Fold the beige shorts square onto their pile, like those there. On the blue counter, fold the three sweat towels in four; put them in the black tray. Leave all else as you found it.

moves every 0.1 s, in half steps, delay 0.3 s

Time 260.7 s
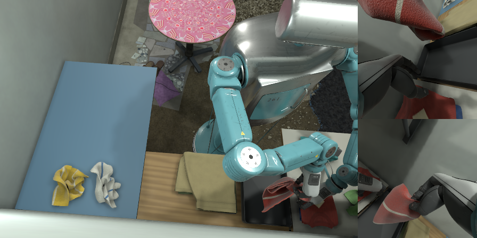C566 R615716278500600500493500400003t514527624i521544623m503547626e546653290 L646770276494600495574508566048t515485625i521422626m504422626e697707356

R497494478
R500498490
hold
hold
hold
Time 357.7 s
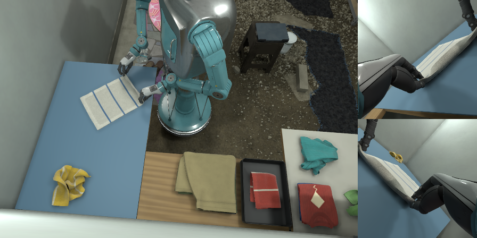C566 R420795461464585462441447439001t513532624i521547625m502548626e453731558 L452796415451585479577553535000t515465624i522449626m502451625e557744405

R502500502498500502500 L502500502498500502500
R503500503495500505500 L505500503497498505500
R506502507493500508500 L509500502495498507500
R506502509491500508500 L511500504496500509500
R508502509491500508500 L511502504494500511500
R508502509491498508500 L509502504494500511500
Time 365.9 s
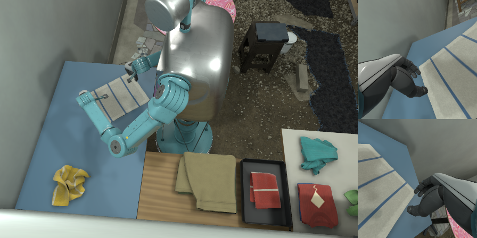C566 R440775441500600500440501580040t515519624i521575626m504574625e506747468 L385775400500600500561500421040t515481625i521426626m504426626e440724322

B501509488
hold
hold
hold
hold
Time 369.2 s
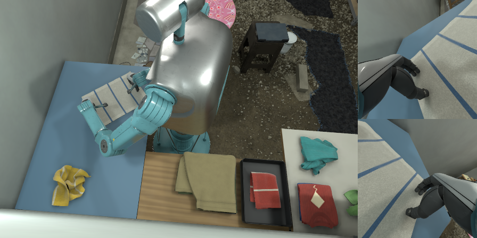C566 R438799441500600500443500582053t515513624i521581626m504581625e513748463 L382799402500600500557500418053t515488625i521419626m504419625e436731326

Lt500500499i501499499
Ri500500499 L500506498
L500506498500500500500
Lm500499500
Lt501499500
hold
Ri500500501 Li500499501
Rt500503500i500497501m500498501 L500506500t500496501i500503501m500502501
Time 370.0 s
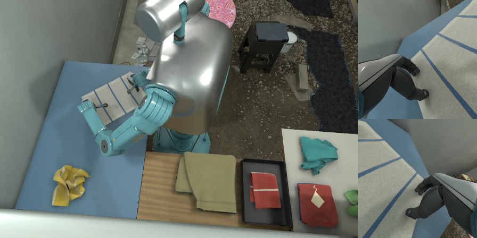C566 R438799441500600500443500582054t515512624i521581625m504581625e513748463 L382799402500600500557500418054t515488624i521419625m504419625e436731326

Rt500505500i500495500m500495500 Lt500494501i500505501m500504501
Ri500495500 Li500505500m500504500
R502506500t500505500i500495500m500495500 Lt500495500i500505500m500505500
Rt500505500i500495500m500495500 Lt500496500i500506500m500505500
Ri500495500 Lt500495500m500505500
Rt500504500i500495500m500496500 Li500506500m500505500
Rt500504500i500495500m500496500 Lt500495500i500506500m500505500
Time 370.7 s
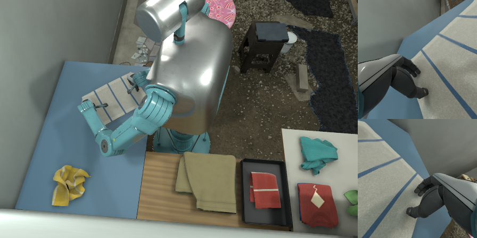C566 R438799441500600500443500582043t515517624i521575625m504574625e513748463 L382799402500600500557500418043t515483625i521425626m504425625e436731326

Rt500505500i500495500m500496500 Lt500495499i500506499m500505500
Rt500505500i500495500m500496501 L502506498t500494499i500507499m500505500
Rt500505500i500495500m500496501 Lt500494500i500506500m500505500
Rt500505500i500495500m500496500 Lm500504500
Rt500506500i500495500m500495500 Lt501496500i500504500m500504500
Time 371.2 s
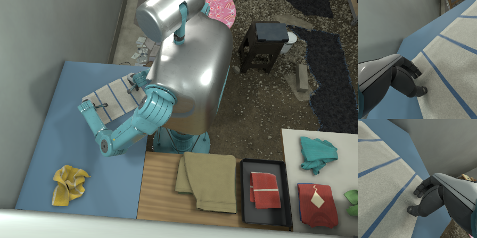C566 R438799441500600500443500582034t515520625i521569625m504569625e513748463 L382799402500600500557500418031t515478624i521433625m504432625e436731326

Rt500506500i500494500m500495500 L500508498t501495500i500506500m500504500
Rt500506500i500494500m500495500 Lt500494500i500506500m500504501
Rt500506500i500494500m500495500 Li500506500m500504500
Rt500506500i500494500m500495500 Lt500494500i500506500m500505500
Rt500506499i500494499m500495500 Lt500494500i500506500m500505500
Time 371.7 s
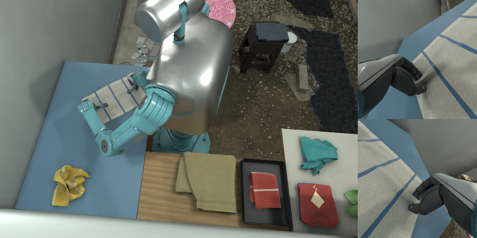C566 R438799441500600500443500582019t515527625i521561626m504561625e513748463 L382799402500600500557500418017t515472625i521441626m504439625e436731326

Rt500507499i500493499m500495500 L502506498t500494499i500507499m500504500
Rt500507499i500494499m500495500 Lt500493499i500507499m500505500
Rt500501500i500494500m500495500 L502508498t500493499i500507498m500505500
Ri500499500m500495500 Lt500498499i499502499m500505500
Ri500499499m500494499 Lm500505500
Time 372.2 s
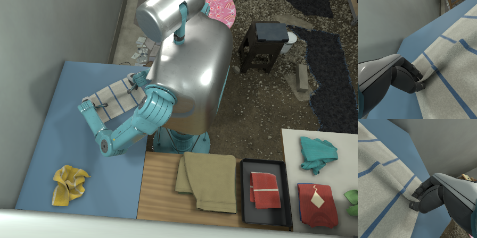C566 R438799441500600500443500582010t515530625i521555626m504556625e513748463 L382799402500600500557500418007t515468625i522447626m504445625e436731326

Ri500500498m500494499 Lm500506499
Rt501509498i500492498m500498499 Lt501496499i500502499m500501499
Rt502521494i499484494m501495497 Lt502485496i499509497m500503498
R502506500t503531488i498478490m501492494 Lt503474491i499516493m500506496
Rt503532487i497477489m501491495 Lt504468487i498521490m501509495
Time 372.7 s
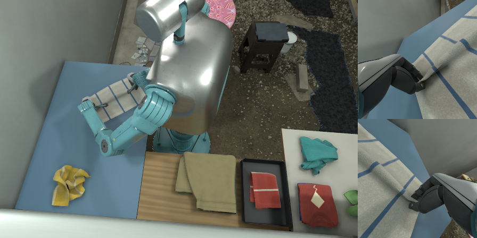C566 R438799441500600500443500582008t515529625i521553626m504551626e513748463 L382799402500600500557500418005t514469625i521447626m504450625e436731326

Ri496478489 Lm501509495
R500506502m500491496
hold
R500508502 Lt504469487
Rt504530487 Lm500510495
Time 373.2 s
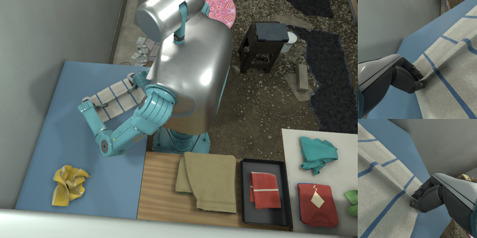C566 R438799441500600500443500582001t515534624i522551626m504550625e513748463 L382799402500600500557500418002t514466624i522449625m505449625e436731326

R500506502m501491495
Li497521491
Li497521490
hold
Lt504468486m498511495
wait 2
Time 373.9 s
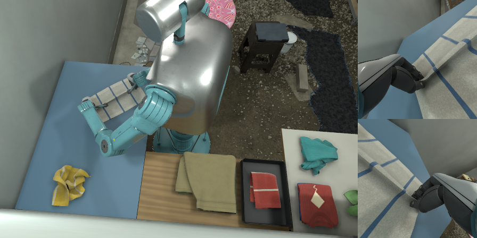C566 R438799441500600500443500582001t515534624i522551626m504550625e513748463 L382799402500600500557500418002t515466624i522449626m507449625e436731326

L499506496i496521490
Lt505467486
L499508496
Lm503511495
hold
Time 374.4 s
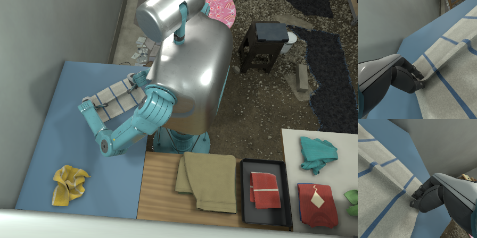C566 R438799441500600500443500582001t515534624i522551626m504550625e513748463 L382799402500600500557500418001t514466625i522450626m502450625e436731326

Li496521489m503511494
L499506496t505466485
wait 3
R500496502502500502500 L502498498
R500484502 L502484498500500502500
R500468500504500501500 L500468498503500503500
R500454500505500503500 L498454498505500503500
R500448502505500503500 L498448498505498503500
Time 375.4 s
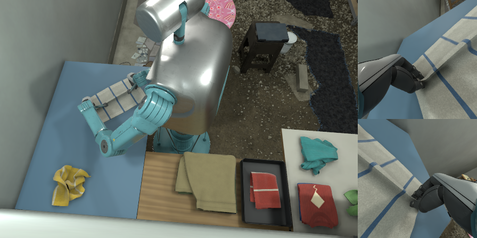C566 R438797441499600500443499582001t515534624i522550626m504550625e513748463 L382797402500600500557500418001t514466625i522450626m503451626e436731325

R499448504507500503500 L498448500505498503500
R497448507507500505500t504530487 L497450505505500505500
R494450509508500507500e486496509 L493450508507502505500
R491454514509500504500 L488452513509500504500
R488454519509500504500 L485454517507500505500
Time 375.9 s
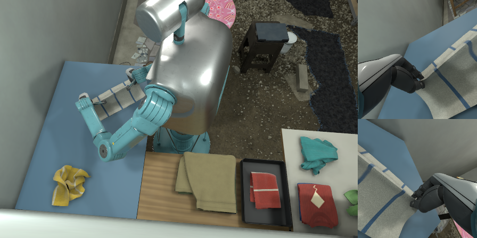C566 R438784442496600505443493582001t515534624i522551626m504550625e512748463 L381785402496600504557506418001t514466625i522449626m503450626e436729320

R486456521507500505500 L484456522507500505500
R485458524507500505500 L483458524507500505500
R482462528507500505500 L481462527508500507500
R480466531508500507500 L478466531508500507500
R477476536509500506500 L475476534509500506500
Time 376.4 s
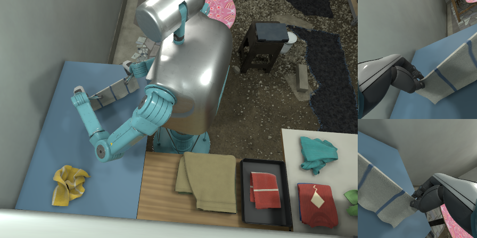C566 R434772447492599512443485581001t515535624i522551626m504550625e507746466 L378772407492599511557514419001t514466625i522449626m503450626e433727321

R473486538509500506500 L471486539509500506500
R470492541509500506500 L472494541509500506500
R472496541509500506500e502498508 L470496541509500506500
R472498541508500507500 L472498541508500507500
R472498541508500507500 L472498541508500507500
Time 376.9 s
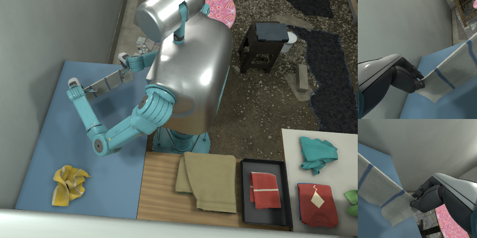C566 R428766457487597520444476580001t515535624i522551626m504550625e504745471 L371767417487597519556523420001t514466625i522449626m503450626e430726328

R470498543508500507500 L470498543508500507500
R470500541507500505500 L472500541507500505500
R477500534505500503500 L478500533505500505500
R484500522505500503500 L485500524
R492500512 L490500512502500502500
